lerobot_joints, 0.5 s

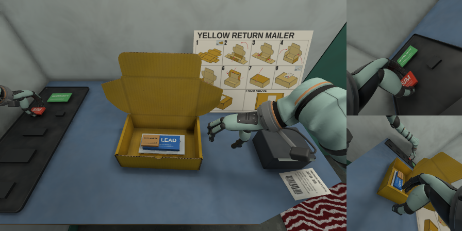R joints 44 51 -12 129 111 -97 23, 427 -129 929, 4 13 -99, 34 93 14, 45, tips 12 11 104, 17 68 106, 4 68 105. L joints 49 63 -14 58 87 -71 10, 633 532 833, -1 0 -100, -100 0 1, 30, tips 13 -17 104, 18 -59 105, 3 -59 105. Torso joints 171. Base. Head 0 35. Camera 196 1 1284, 67 0 -74, 0 -100 0
{"right_j1.pos": 43.7, "right_j2.pos": 51.0, "right_j3.pos": -12.3, "right_j4.pos": 129.0, "right_j5.pos": 111.2, "right_j6.pos": -97.0, "right_j7.pos": 22.7, "right_grip.pos": 56, "right_thumb_x.pos": 12.3, "right_thumb_y.pos": 10.6, "right_thumb_z.pos": 104.5, "right_index_x.pos": 17.2, "right_index_y.pos": 68.2, "right_index_z.pos": 105.5, "right_middle_x.pos": 3.8, "right_middle_y.pos": 68.4, "right_middle_z.pos": 105.0, "left_j1.pos": 48.7, "left_j2.pos": 63.3, "left_j3.pos": -14.1, "left_j4.pos": 58.1, "left_j5.pos": 87.2, "left_j6.pos": -71.4, "left_j7.pos": 10.1, "left_grip.pos": 37, "left_thumb_x.pos": 12.8, "left_thumb_y.pos": -16.7, "left_thumb_z.pos": 104.3, "left_index_x.pos": 17.8, "left_index_y.pos": -58.6, "left_index_z.pos": 105.1, "left_middle_x.pos": 3.2, "left_middle_y.pos": -59.3, "left_middle_z.pos": 105.0, "t1.pos": 170.8, "forward.pos": 0.0, "left.pos": 0.0, "turn_left.pos": 0.0, "pan.pos": 0.1, "tilt.pos": 35.1}

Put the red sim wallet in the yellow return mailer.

{"right_j1.pos": 43.7, "right_j2.pos": 51.0, "right_j3.pos": -12.3, "right_j4.pos": 129.0, "right_j5.pos": 111.2, "right_j6.pos": -97.0, "right_j7.pos": 22.7, "right_grip.pos": 55, "right_thumb_x.pos": 12.4, "right_thumb_y.pos": 11.5, "right_thumb_z.pos": 104.6, "right_index_x.pos": 17.2, "right_index_y.pos": 68.6, "right_index_z.pos": 105.2, "right_middle_x.pos": 3.9, "right_middle_y.pos": 68.4, "right_middle_z.pos": 105.0, "left_j1.pos": 42.4, "left_j2.pos": 71.9, "left_j3.pos": -12.6, "left_j4.pos": 80.2, "left_j5.pos": 90.5, "left_j6.pos": -78.4, "left_j7.pos": 29.0, "left_grip.pos": 19, "left_thumb_x.pos": 13.6, "left_thumb_y.pos": -27.2, "left_thumb_z.pos": 102.4, "left_index_x.pos": 17.5, "left_index_y.pos": -50.8, "left_index_z.pos": 103.3, "left_middle_x.pos": 3.3, "left_middle_y.pos": -55.6, "left_middle_z.pos": 104.0, "t1.pos": 170.8, "forward.pos": 0.1, "left.pos": 0.0, "turn_left.pos": 0.0, "pan.pos": 0.1, "tilt.pos": 35.1}
